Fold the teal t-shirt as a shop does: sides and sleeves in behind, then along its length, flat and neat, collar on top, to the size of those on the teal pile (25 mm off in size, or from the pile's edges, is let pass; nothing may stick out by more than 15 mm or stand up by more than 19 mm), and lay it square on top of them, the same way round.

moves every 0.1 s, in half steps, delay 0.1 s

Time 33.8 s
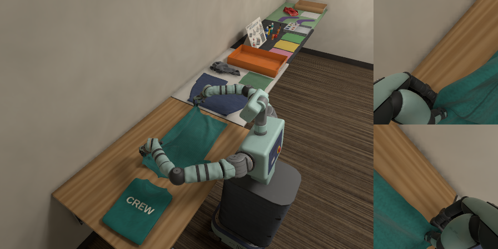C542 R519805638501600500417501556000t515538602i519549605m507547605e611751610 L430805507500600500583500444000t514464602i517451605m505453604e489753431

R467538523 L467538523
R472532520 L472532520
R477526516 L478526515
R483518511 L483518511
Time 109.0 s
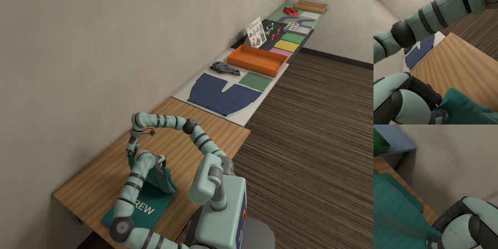C542 R429748459502600502442503419002t510534603i514549605m504550604e504731496 L467748436502600503457503410002t515467603i519452606m504451605e439720343

R483528462504500499500 L481530464502500499500
R484528464 L483530462502500499500
R481528464503500500500 L483528462503500498500
R483530465503500498500 L483528465
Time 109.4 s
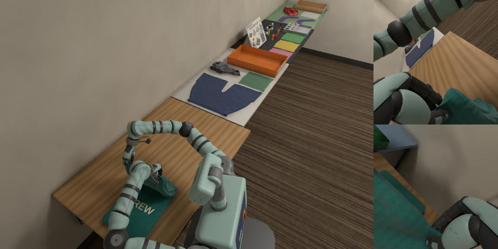C542 R425755451503600504442505419002t510534603i514549605m504550604e499733492 L463756428503600505457505410002t515467603i519452606m504451605e436726334

R483530465 L483530465502500499500
R483530465503500500500 L483530465503500498500
R484530464504500499500 L483530465
R484530464 L484530464502500499500
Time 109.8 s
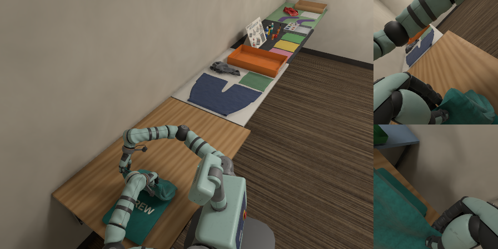C542 R420763444504600507442508419002t510534603i514549604m504550604e494736488 L458763421504600507457508410002t515467603i519452606m504451605e434732326

R483530465503500500500 L484530464503500498500
R483530465504500499500 L483530465
R483530465504500499500 L483530465504502499500
R484530467504500499500 L483532465
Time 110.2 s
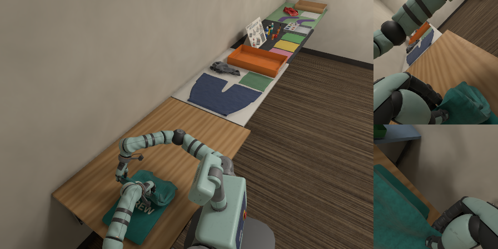C542 R416770436506599509442511419002t510534603i514548604m504550604e489739482 L454770414506599509457511410002t515467603i519452606m504451605e434739316

R484530467 L483532465503500498500
R484528467504500499500 L484530467
R484530467 L484530467503500498500
R484530467504502499500 L484532467503500498500
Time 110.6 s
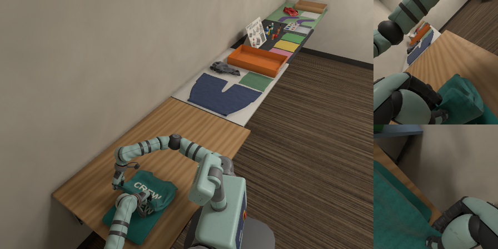C542 R412778429507599513443514419002t510534603i514548604m504550604e484742476 L450778406507599512457514411002t515467603i519452606m504451605e435746308

R484532467 L484532467503500498500
R484530467503500498500 L484530467504500499500
R484530467503500498500 L484530467504500499500
R484530467504500499500 L484532467503500498500
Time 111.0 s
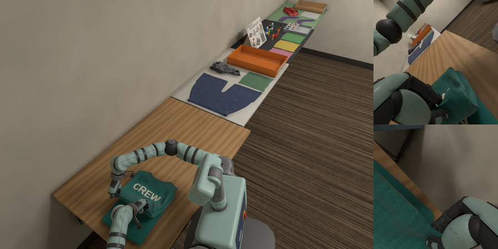C542 R408786422509598515443518420002t510534603i514548604m504550604e479745467 L446786399509598515458518411002t515467603i519452606m504451605e438752300

R484532467504500499500 L484532467503500498500
R485532468504500499500 L484530467504500499500
R485530468504500499500 L484532467504500499500
R485530468506500498500 L485532468503500498500
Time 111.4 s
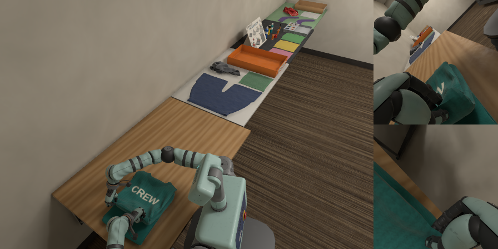C542 R403793414511598518443521421002t510534603i514548604m504550604e475748457 L442793392511598519458521412002t515467603i519452606m504451605e441758292

R485528468 L484530470503500498500e514516479
R486526473504500499500 L486526473503500498500
R489524476 L489524476503500498500
R491520479503500500500 L490522477
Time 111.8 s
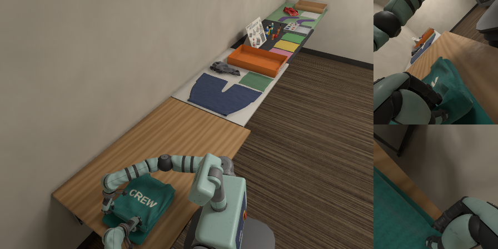C542 R399800408513597521443525421002t510534603i514548604m504550604e473751445 L438800385513597521458525412002t515467603i519452606m504451605e445761288

R492516483503500500500 L491516482503500500500
R494512487503500500500 L494512487503500500500
R498510488503500500500 L497510490502500499500
R501506492 L498506491
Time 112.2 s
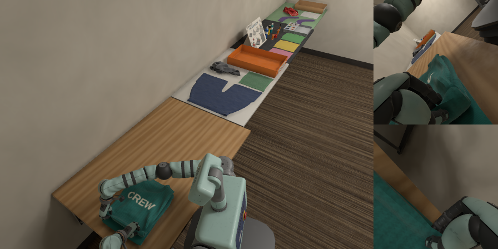C542 R397805404514596523444527422002t510534603i514548604m504550604e472751433 L436805381514596523458527413002t515467603i519452606m504451605e446764285

L500502497
R506496501500500500500
hold
hold
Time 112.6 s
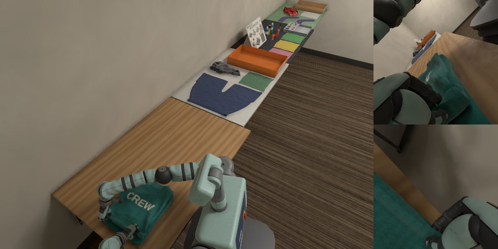C542 R396805403514596524444527422002t510534603i514548604m504550604e472751429 L435806381514596524459527413002t515467603i519452606m504451605e447764285

hold
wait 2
L504498502
hold
L504496502
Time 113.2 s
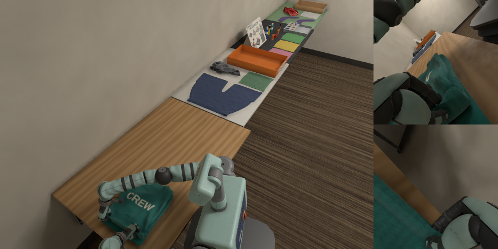C542 R396805403514596524444527422002t510534603i514548604m504550604e472751429 L435806381514596523459527413002t515467603i519452606m504451605e447764285

hold
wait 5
Rt506522490i503485494m500493497 Lt501479490i497518492m500509496
Rt504509496i503492497m500497499 Lt499491497i498508496m500504498
Rt503497500i502501500m500500501 Lt498503501i498499499m499499500
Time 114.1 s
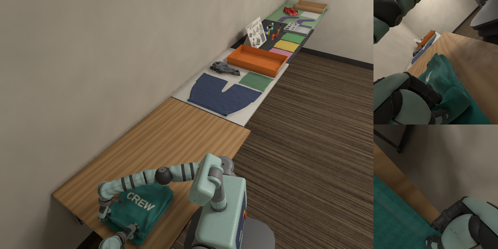C542 R396805403514596524444527422003t511533604i518548605m504550605e472751429 L435806381514596523459527413003t515467603i520452606m504451606e447764285

Rt501494501i500503501m500501501 Lt497505501i498497499m499498499
Rt501494501i500503501 Lt498505501i499498500
Rt501495501i500502501m500501500 Li499499500m500499500
Rt501492501i500506500m500506500 Lt499508500i499493500m500494500
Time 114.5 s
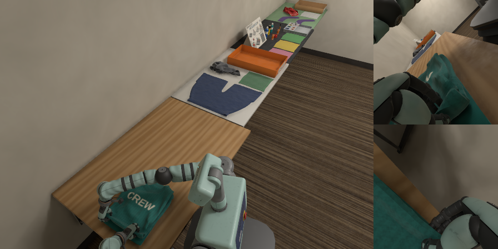C542 R396805403514596524444527422012t513527604i518551606m504551606e472751429 L435806381514596524459527413011t512473605i518449605m503449605e447764285

Rt500495500i500505500 Lt500506500i500495500
Rm500504500 Lt500503500m500496500
hold
hold
hold
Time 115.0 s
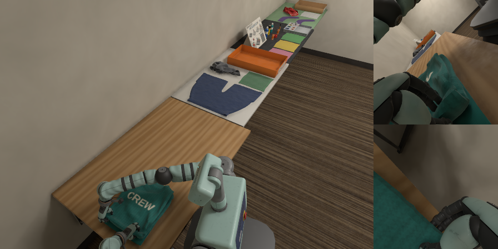C542 R396805403514596524444527422022t513522604i518556606m504556606e472751429 L435806381514596524459527413021t512478605i518444605m503444605e447764285

Rt500495500i500505500m500505500 Lt501505500i500495500m500495500
hold
hold
Li500498500
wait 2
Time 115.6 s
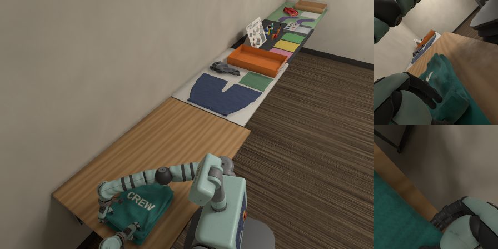C542 R396805403514596524444527422031t513517604i518561606m504561606e472751429 L435806381514596524459527413031t513483605i518439605m503439605e447764285

Rt500495500i500505500m500505500 Lt500506500i500495500m500494500
hold
Rt500495500 Li500496500
hold
Rt500499500
hold
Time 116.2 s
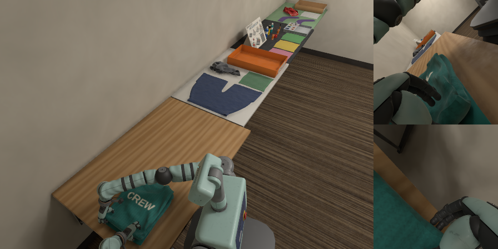C542 R396805403514596524444527422041t513512604i518566606m504566606e472751429 L435806381514596524459527413042t513488605i518434605m503433605e447764285

Rt500495500i500506500m500506500 Lt500505500i500494500m500495500
hold
hold
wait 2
Rt500498500 Lt500502500i500499500m500499500
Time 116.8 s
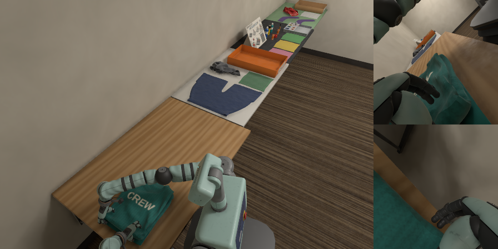C542 R396805403514596524444527422052t512507604i518572606m504572606e472751429 L435806381514596524459527413052t513493605i518428605m503428605e447764285

Rt500494500i500506500m500505500 Lt500506500i500495500m500494500
hold
hold
Li500498500
R507494502t500495500i500504500m500505500 L501494502t500505500i500495500m500495500
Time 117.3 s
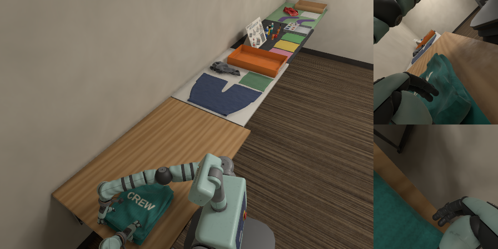C542 R396805403514596524444527422062t512502605i518577606m503577606e472751429 L435806381514596524459527413063t513498605i518423605m503423605e447764285

R507490502498500501500t500498500i500501500m500502500 L501490502498500501500t500502500i500498500m500498500
R510482503492500503500t500494500i500506500m500507500 L504482502494500505500t500506500i500494500m500494500
R511474504489500506500t500498500i500502500m500502500 L505474503489500506500t500502500i500498500m501498500
R511464507488500507500t500495500i500504500m500505500 L504464505488500507500t500504499i500496500m501496500
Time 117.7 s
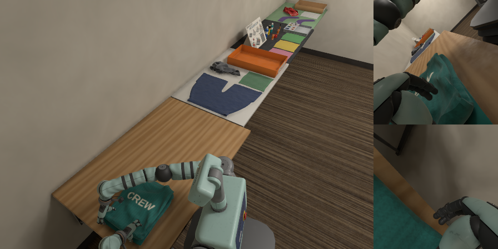C542 R396802403512597520443523421074t512496605i518583606m503582606e472751438 L435802381511597520458523412074t513504605i518417606m503417605e445761286

R509454508488500507500e501486550 L507456505488500507500m500497500
R512444508486500508500 L509444508488500507500
R514434512483500508500 L512434511486500508500
R515428516485500507500 L515430516486500508500t500501500
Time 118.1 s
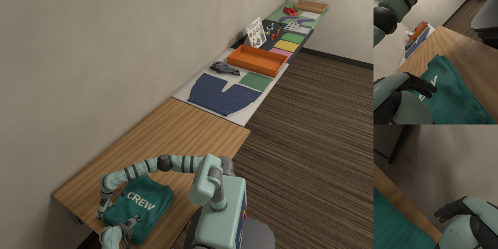C542 R398791404505599510442511419079t512493604i518585606m503585606e473748451 L436791382506599510457511410078t512506604i518415605m503415605e442751289

R519430521488500507500 L518430519486500508500
R521434519488500507500 L518432519489500506500
R518438519491500505500 L518438519491500505500e488454530
R515450516494500502500 L515452516
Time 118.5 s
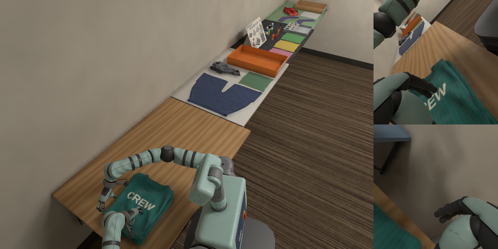C542 R401777408500600501442501419079t512493604i518585606m503585606e476743462 L440777386500600501457501410079t512507604i518415606m503415605e440740294

R512466511 L512466511498500501500
R507480505 L507480505
hold
hold
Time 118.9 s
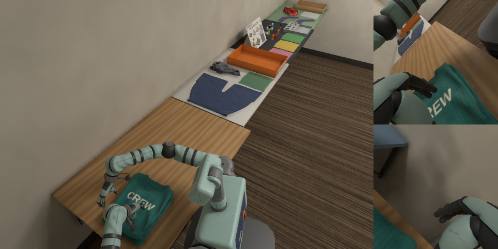C542 R402772410500600500442500419079t512493604i518585606m503585606e477741464 L441772387500600500457500410079t512507604i518415606m503415605e439737296

L501498502
hold
hold
R504498502
R505498503
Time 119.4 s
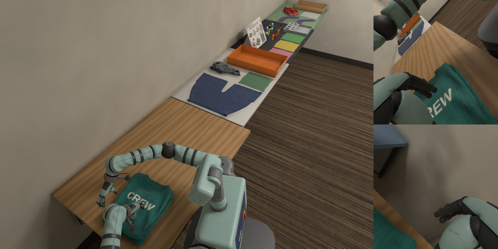C542 R402772410500600500442500419079t512493604i518585606m503585606e477741464 L441772387500600500457500410079t512507604i518415606m503415605e439738296

hold
hold
R502502512 L498504507
R500510523 L491510515
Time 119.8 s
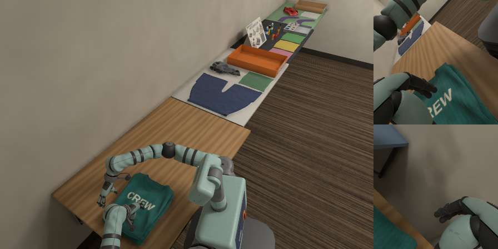C542 R402773411500600500442500419079t512493604i518585606m503585606e478742464 L440773388500600500457500410079t512507604i518415606m503415605e439738297

R498516530 L485514520
R497518535 L483518524
R499518537 L483518524
R499516534 L483518521
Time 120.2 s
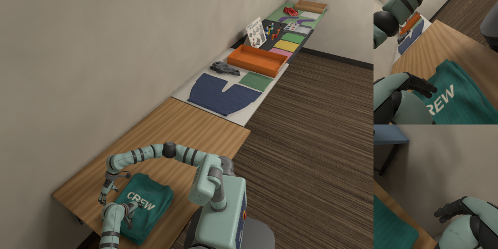C542 R401777417500600500442500419079t512493604i518585606m503585606e479745467 L437777392500600500457500410079t512507604i518415606m503415605e437741302

R498514530 L486516518
R499510524 L490512516
R503506513 L495504509
hold
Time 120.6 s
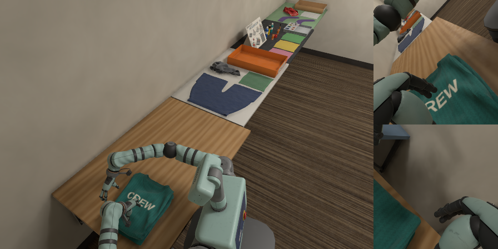C542 R400780423500600500442500419079t512493604i518585606m503585606e480747469 L433781396500600500457500410079t512507604i518415606m503415605e436743305

hold
hold
R503496500
R503498500 L503498500
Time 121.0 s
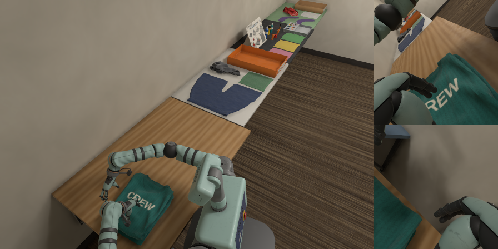C542 R400781423500600500442500419079t512493604i518585606m503585606e480747469 L433780396500600500457500410079t512507604i518415606m503415605e436743305

R502502496 L506502498
R501508492 L512508493
R499514486 L518514488
R498520481 L523518484
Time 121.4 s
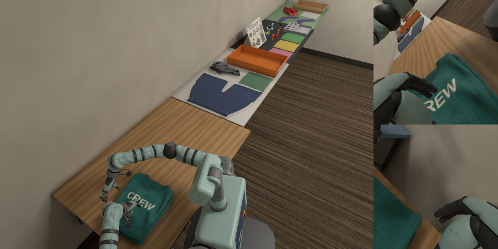C542 R400784421500600500442500419079t512493604i518585606m503585606e479748468 L436783394500600500457500410079t512507604i518415606m503415605e436744303

R499524480e494508482 L526520484
R499526480 L526522484
R499526483 L526524484
R502528486 L524526486
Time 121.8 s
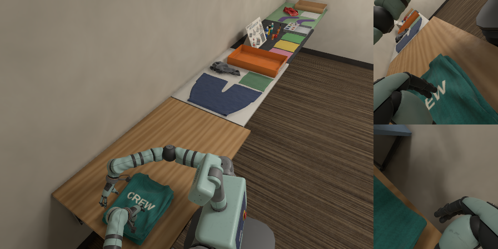C542 R399789417500600500442500419079t512493604i518585606m503585606e478750464 L440788391500600500457500410079t512507604i518415606m503415605e438747299

R501530489 L520528489
R503532490 L518532491
R503530495 L514532492
R504530499 L509534495
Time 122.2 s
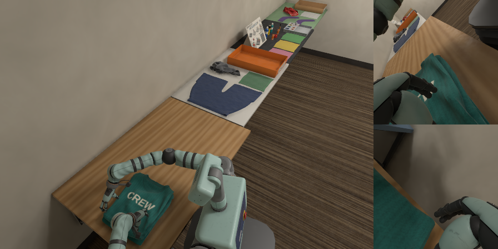C542 R399798415500600500442500419079t512493604i518585606m503585606e478755463 L444797388500600500457500410079t512507604i518415606m503415605e439751296

R504532499 L506536498
R503532500 L504534499
R503532500 L503534500
R503530500 L503534500
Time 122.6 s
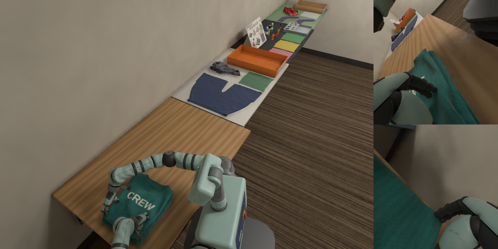C542 R399805415500600500442500419079t512493604i518585606m503585606e478759462 L444804388500600500457500410079t512507604i518415606m503415605e440756296

R503522500 L503526500
R506514501 L503516500
Rm500500499 L503506500
Rt501500500
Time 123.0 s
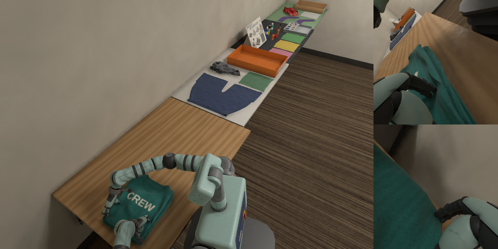C542 R399809415500600500442500419079t512493604i518585606m503585606e478761461 L444809388500600500457500410079t512507604i518415605m503415605e440759296

R503498500
hold
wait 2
R503498500 L503500500
R503502500 L503502500
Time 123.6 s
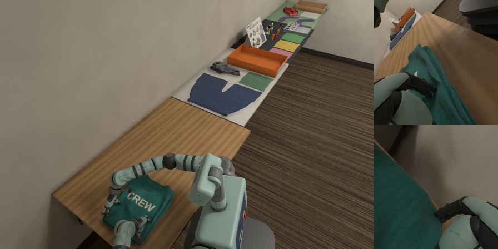C542 R399809415500600500442500419079t513493604i518585606m503585605e478761461 L444809388500600500457500410079t512507604i518415605m503415605e440759296

R504504502 L501504502
R504504502 L501504502
R503504500t500501500 L503504500
R503502500m500500501 L503504500
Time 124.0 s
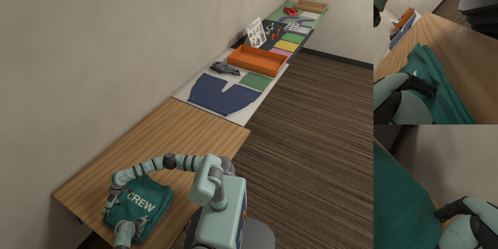C542 R399810415500600500442500419079t513493604i518585606m503585605e478762461 L444810388500600500457500410079t512507604i518415605m503414605e440760296

R503500500
Ri499500499 Lt501499500
hold
hold
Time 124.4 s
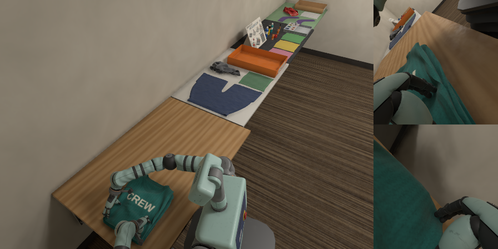C542 R399811415500600500442500419079t513494604i518585605m503585606e478762461 L444811388500600500457500410079t513506604i518415605m503414605e440760296

Ri500501500 Lm501501500
R504500502 L503500500i499499499
hold
R503500500m500500499 L503500500
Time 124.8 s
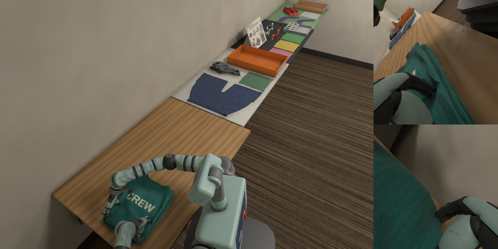C542 R399811415500600500442500419079t513494604i517586605m503585606e479762461 L444811388500600500457500410079t513506604i517415605m504415605e440760296

R503502500 L501502502t500499500
Li500500501
Ri501499501
L503498500t500497500m499500500
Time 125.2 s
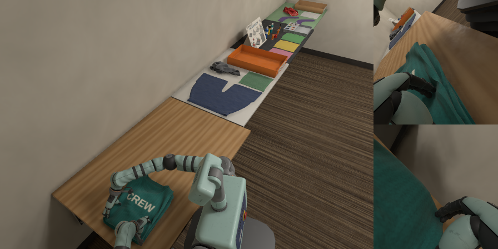C542 R399811415500600500442500419079t513494604i518586605m503586605e479763460 L444811388500600500457500410079t513506604i517414605m504415605e440760296

Lt500496500
Li501501500
R503492500m500499501 L501492502
R503484500t500501500 L501484502m500500501
R504474499i500501500 L503472500
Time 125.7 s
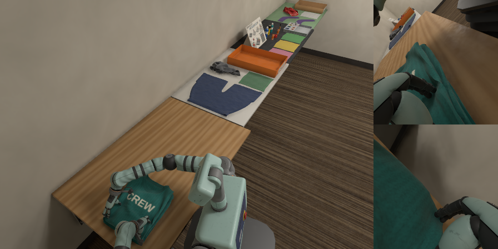C542 R398811415500600500442500419079t513494604i518585606m503585605e478762461 L444810388500600500457500410075t513502604i518415605m503415605e440759296

R504462499t500502500 L503460500t499501501
R504454502t500500501 L503452500t499504501
R504452502t500499501 L503450500m500500499
R504454502t500498500m500501500 L500450503
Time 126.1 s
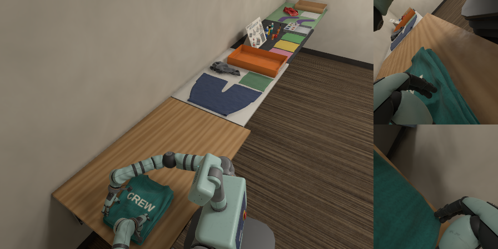C542 R399803415500600500442500419077t513495604i518585606m503585606e478758462 L444802388500600500457500410077t512505605i518415605m503415606e439754296

R502454503e496472501 L497450505t500501500
R502454506 L492452509
R505454509 L486456511
R506456513 L481460515
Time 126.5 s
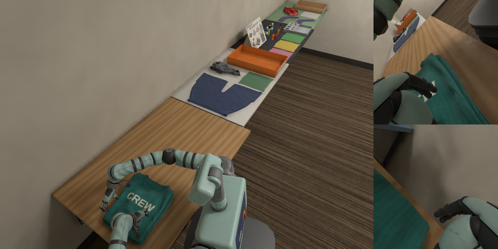C542 R399793416500600500442500419079t513493604i518585606m503585606e478752464 L442792389500600500457500410079t512507604i518415605m503415605e438749298

R506458518 L478462517
R507460522 L475464520
R510462525 L473466521
R510466523 L478472517
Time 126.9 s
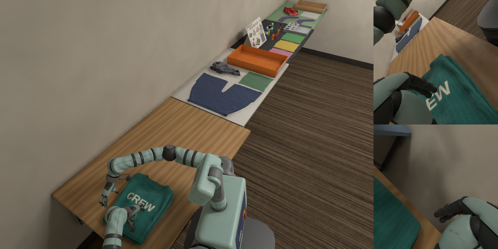C542 R399785420500600500441500419079t513493604i518585606m503585606e479748467 L437784393500600500457500410079t512507604i518415605m503415605e436745303

R506474518 L484478512
R505484509 L491486507
L497492502
hold
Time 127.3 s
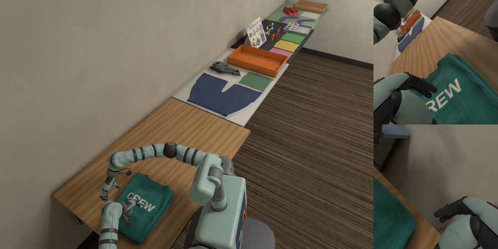C542 R400781423500600500442500419079t513493604i518585606m503585606e480746469 L433781396500600500457500410079t512507604i518415605m503415605e436744305

hold
hold
R514498517 L516498510
R522500534 L529500518e495494517
R527502540 L536500523
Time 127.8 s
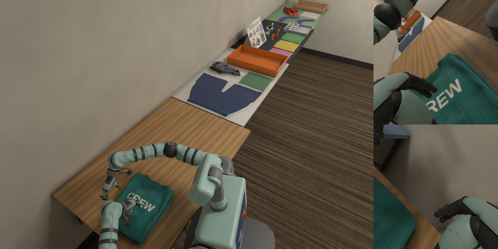C542 R402781425500600500442500419079t513493604i518585606m503585606e482747473 L435781397500600500457500410079t512507604i518415605m503415605e435743306

R529502543 L539498523
R526502543 L537498521
R523500535 L532498518
R513500520 L519498511
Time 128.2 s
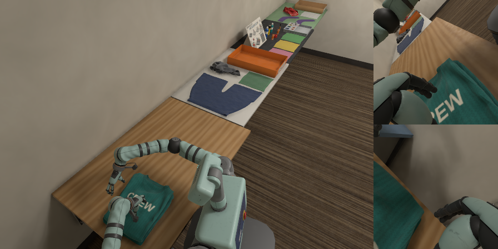C542 R407782435500600500441500419079t513493604i518585606m503585606e487749481 L442781402500600500457500410079t512507604i518415605m503415605e434742310

L507498502
hold
hold
R503496498
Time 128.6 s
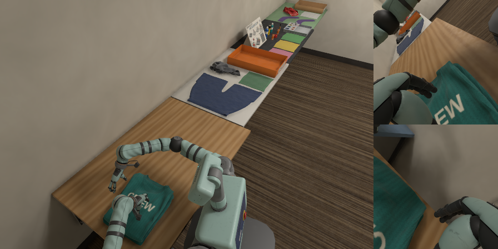C542 R408782436500600500442500419079t513493604i518585606m503585606e487749481 L444781403500600500457500410079t512507604i518415605m503415605e434743310

hold
hold
R503496498
hold
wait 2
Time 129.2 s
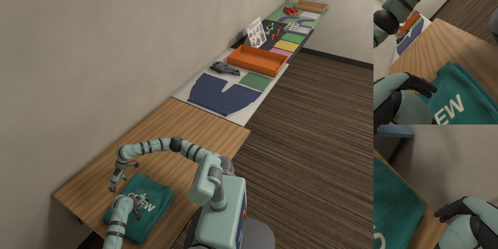C542 R408782436500600500442500419079t513493604i518585606m503585606e487749481 L444781403500600500457500410079t512507604i518415605m503415605e434743310

Lm500501500
Lt500501500i498498500m500513499
Lt501502499i497497499m500537486
Lt501503499i496497499m501542470
Lt500503499i496498499m502532461
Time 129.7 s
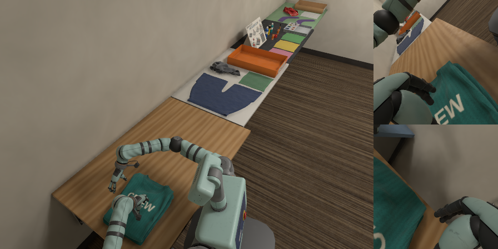C542 R408782436500600500442500419079t513493604i518585606m503585606e487749481 L444781403500600500457500410065t513509604i515412604m504450591e434743310

Li498499499
hold
Lm500501495
hold
